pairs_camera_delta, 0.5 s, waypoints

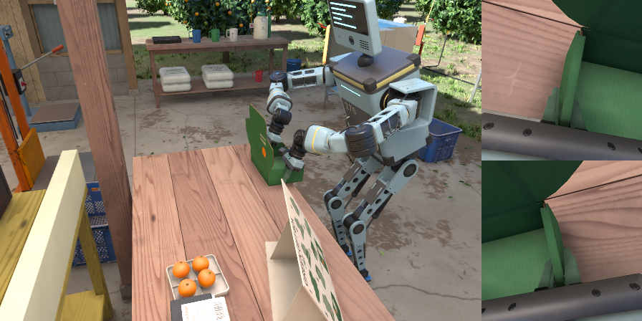R 113 -38 1722, -43 84 33, -27 -47 84, 9. L 189 85 1524, -39 85 34, -27 -46 84, 9. Base. Camera 835, 0 -87 -48

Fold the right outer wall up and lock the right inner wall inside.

R: position x=+8 y=+3 z=+4 rotation rx=+0.6 ry=+0.7 rz=+0.1 grip=-9 | L: position x=+0 y=+4 z=+1 rotation rx=-0.5 ry=-0.4 rz=+0.9 grip=-9 | base forward=+0 left=+0 turn_left=+0.0
